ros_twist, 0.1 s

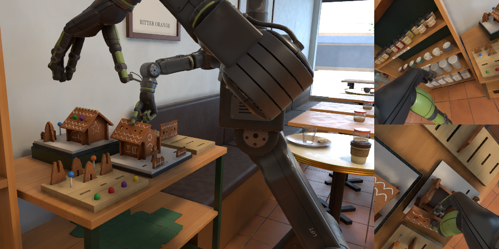R 464 -206 951, 25 72 -65, -22 -61 -76, 3, tips 14 36 125, 24 53 126, 7 56 125, -10 43 56, -22 42 51. L 306 400 1188, 0 0 -100, -100 0 0, 96, tips 15 12 123, 21 -106 124, 4 -106 125, -13 -107 122, -28 -104 102. Base. Camera 11 958 1236, 20 -95 -22, -98 -21 2

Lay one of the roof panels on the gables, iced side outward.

right_twist: {linear: {x: 0.000, y: 0.000, z: 0.000}, angular: {x: 0.00, y: 0.00, z: 0.00}}
right_gripper: {position: 0.000}
right_thumb: {thumb_x: 0.000, thumb_y: 0.000, thumb_z: 0.000}
right_index: {index_x: 0.000, index_y: 0.000, index_z: 0.000}
right_middle: {middle_x: 0.000, middle_y: 0.000, middle_z: 0.000}
right_ring: {ring_x: 0.000, ring_y: 0.000, ring_z: 0.000}
right_little: {little_x: 0.000, little_y: 0.000, little_z: 0.000}
left_twist: {linear: {x: -0.001, y: -0.003, z: 0.001}, angular: {x: 0.00, y: 0.00, z: 0.00}}
left_gripper: {position: 0.096}
left_thumb: {thumb_x: 0.000, thumb_y: 0.000, thumb_z: 0.000}
left_index: {index_x: 0.000, index_y: 0.000, index_z: 0.000}
left_middle: {middle_x: 0.000, middle_y: 0.000, middle_z: 0.000}
left_ring: {ring_x: 0.000, ring_y: 0.000, ring_z: 0.000}
left_little: {little_x: 0.000, little_y: 0.000, little_z: 0.000}
cmd_vel: {linear: {x: 0.000, y: 0.000}, angular: {z: 0.00}}
